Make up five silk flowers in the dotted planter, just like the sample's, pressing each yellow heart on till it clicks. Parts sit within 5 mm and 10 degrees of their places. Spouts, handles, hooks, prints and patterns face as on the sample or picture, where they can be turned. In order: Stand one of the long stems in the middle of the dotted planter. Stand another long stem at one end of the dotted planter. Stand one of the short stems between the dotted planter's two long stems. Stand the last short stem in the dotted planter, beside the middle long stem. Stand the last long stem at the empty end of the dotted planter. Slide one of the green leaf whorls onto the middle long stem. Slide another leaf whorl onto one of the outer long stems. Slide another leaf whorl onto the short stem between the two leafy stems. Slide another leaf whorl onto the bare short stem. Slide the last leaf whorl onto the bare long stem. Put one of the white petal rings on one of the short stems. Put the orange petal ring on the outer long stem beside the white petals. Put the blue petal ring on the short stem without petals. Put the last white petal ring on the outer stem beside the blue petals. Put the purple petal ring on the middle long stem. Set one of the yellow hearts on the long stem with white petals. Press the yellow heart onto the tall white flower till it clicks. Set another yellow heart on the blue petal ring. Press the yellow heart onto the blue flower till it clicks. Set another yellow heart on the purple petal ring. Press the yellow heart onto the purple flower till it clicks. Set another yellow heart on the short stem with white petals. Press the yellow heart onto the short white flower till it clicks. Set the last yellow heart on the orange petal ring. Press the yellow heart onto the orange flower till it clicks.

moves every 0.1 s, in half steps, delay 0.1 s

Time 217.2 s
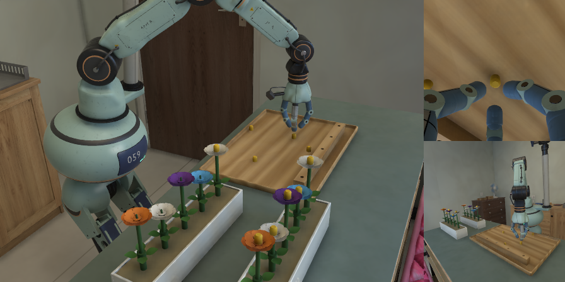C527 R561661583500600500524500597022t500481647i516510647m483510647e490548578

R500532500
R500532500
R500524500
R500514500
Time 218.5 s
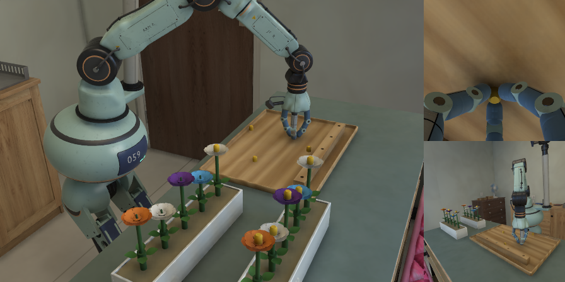C527 R561668583500600500524500597011t500487648i512507648m488507648e492552578

R496470496
R492444486i495497497m505497497
R477430462
R463428440500498500500
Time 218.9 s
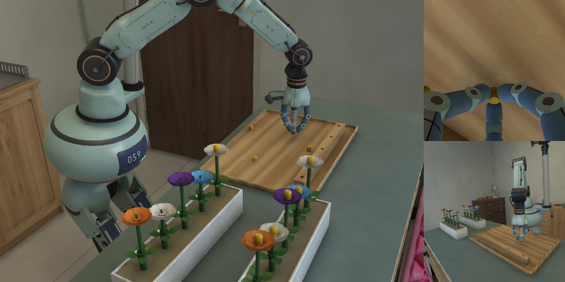C527 R560664582500600500524500597010t500487646i511506646m489506647e489548578

R455432429500496500500
R453438425500496500500
R451442421498496502500
R451446419498496502500
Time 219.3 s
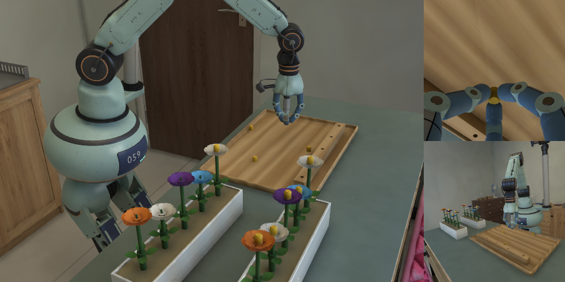C527 R551647567501600500522500598010t500487646i511506646m488506647e478535571

R449452417500496502500
R449454415500496500500
R449454415500496500500
R447456415498496502500
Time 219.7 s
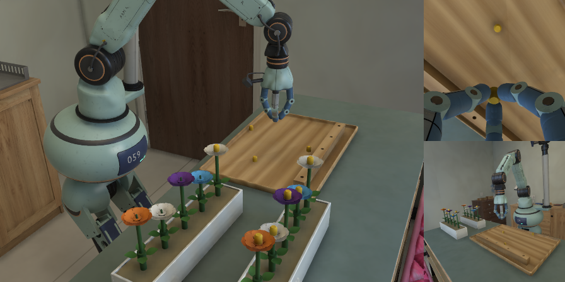C527 R540636548501600500519500598010t500487646i511506646m488506647e467527564

R445458413498496502500
R445460411
R447462411500496500500
R447466413
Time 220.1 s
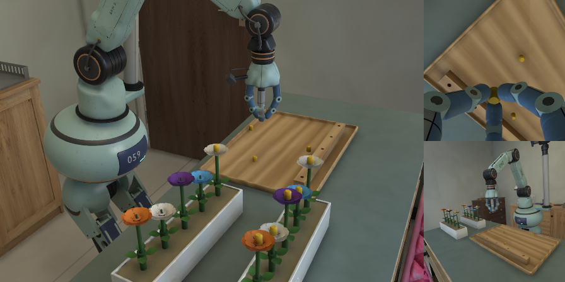C527 R528626529500600500517500599010t500487646i511506646m488506647e458522560

R445468413498496502500
R445470411498496502500
R445472409498496500500
R445476409500496500500i496498498
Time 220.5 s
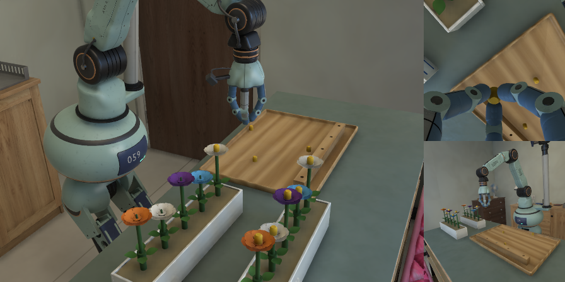C527 R516619509500600500513500599010t500487646i511506646m488506647e451520555

R445480409500496502500
R443484407498496502500
R443490407498496500500
R443502409498496500500
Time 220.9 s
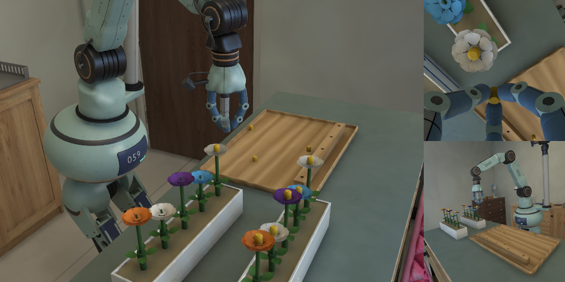C527 R503614489500600500510500599010t500487646i511506646m489506647e448521549

R445520411
R455536425500498502500
R469546450
R486546476498498500500
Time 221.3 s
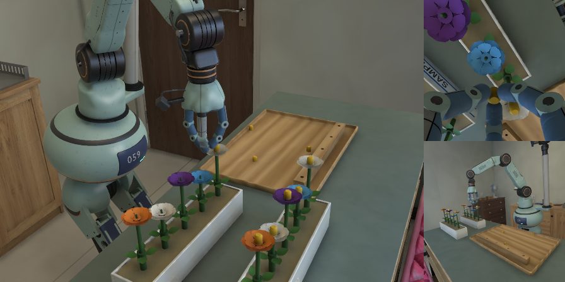C527 R492618470500600501508499600010t500487646i511506646m489506647e447525538

R496526492
hold
hold
hold
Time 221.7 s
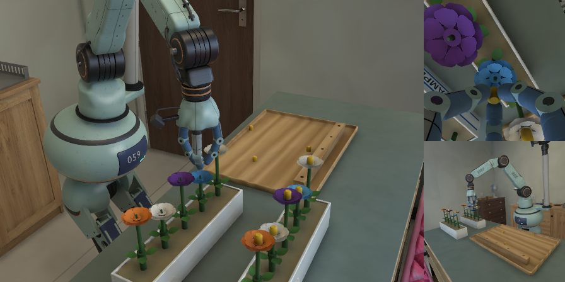C527 R490624467500600500507500600010t500487646i511506646m489506647e448527535

R496512500
R494524500502500498500
R496522498
R500512498
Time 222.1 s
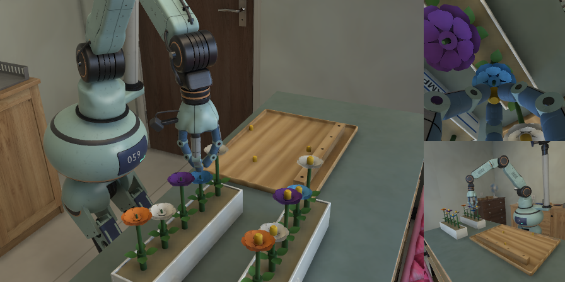C527 R489626467501600500507499600010t500487646i511506646m489506647e448528534

R500506500
hold
hold
hold
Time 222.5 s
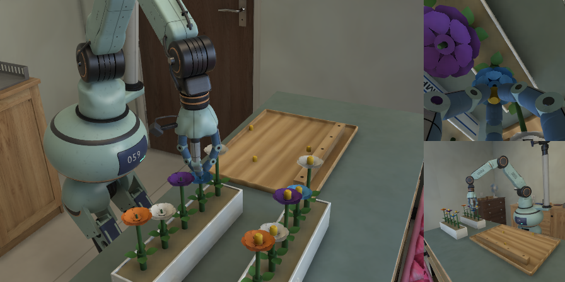C527 R489628467501600501507499600010t500487646i511506646m489506647e448528534

R500502502
R502504502
R502512500
R500518500
R500514500
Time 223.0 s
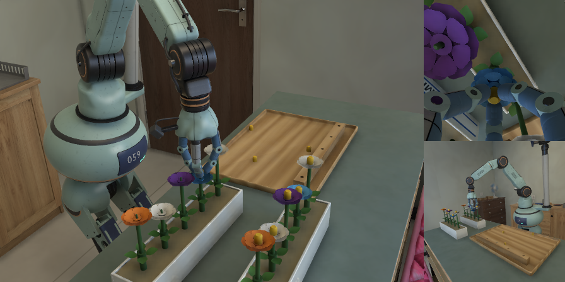C527 R489630467501600501507499600010t500487646i511506646m489506647e449529534

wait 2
Rt500503499i497498499m504498498
Rt500501500i499499500m502499500
Rt500499500i501501500m499501500
Rt500497500i503502500m497502500
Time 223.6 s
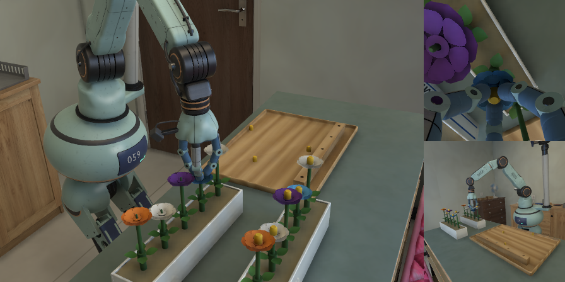C527 R489631467501600501507499600011t500487646i512506647m488507647e449529533

Rt500497500
hold
Rm498501500
Rm498501500
R500498500m498501500
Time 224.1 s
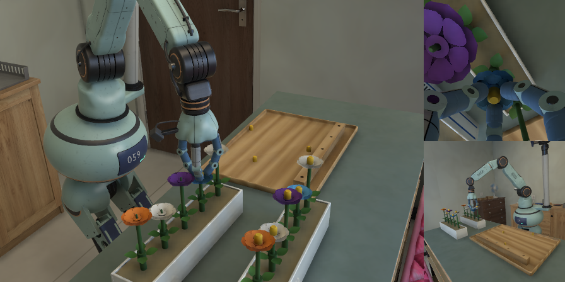C527 R489631467501600501507499600017t500484646i514508647m486508647e449529533

R500484500
R500472500498500502500t500504500i495498500m504498500
R500478500
Rt500505500m505497500
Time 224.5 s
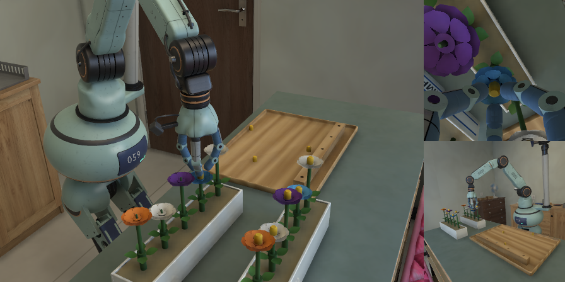C527 R489627467501600500507500600015t500485647i513507647m486508647e448528534

Rt500505500i495497500m505497500
Rt500505500i495497500m505497500
Rt500505500i495497500m505497500
Rt500505500i496497499m505497499
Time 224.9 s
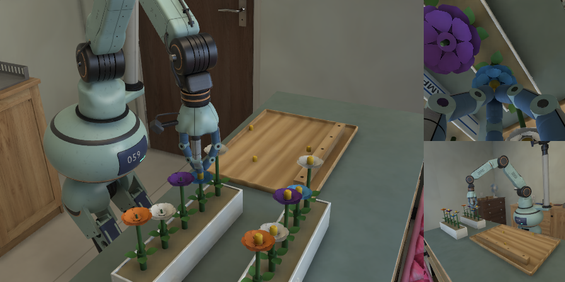C527 R489627467500600500507500600002t500491647i507504647m492505647e448528535

Rt500502499i496498498m504498498
R500502500t500504498i493496497m506496497
R500510500t500505498
R500520500t500505498i493496497
R500526500m506497497
